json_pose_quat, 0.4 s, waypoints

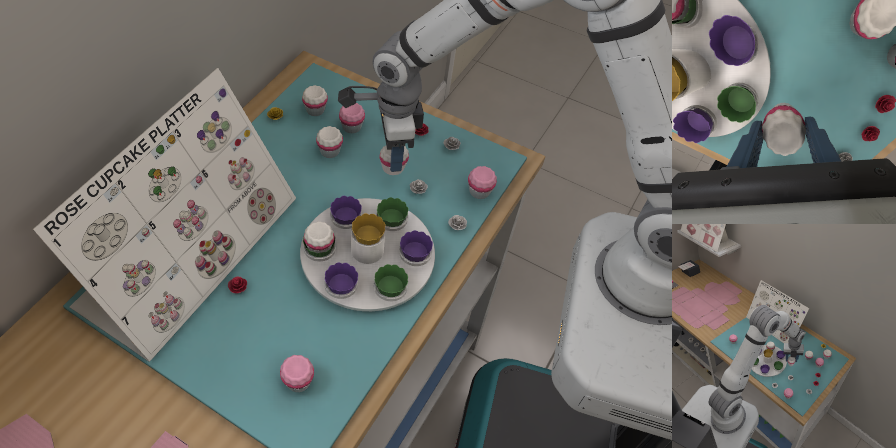R 522 -135 128, -1 -1 -100, 41 -91 0, 46. Camera 325 736 1096, 20 -56 -80, -95 -32 -1
{"arm": {"position": [0.522, -0.135, 0.128], "rotation": [0.003, 0.978, 0.209, -0.004], "gripper": 0.046}}

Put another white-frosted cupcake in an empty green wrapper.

{"arm": {"position": [0.499, -0.070, 0.109], "rotation": [0.000, 0.978, 0.209, -0.004], "gripper": 0.045}}
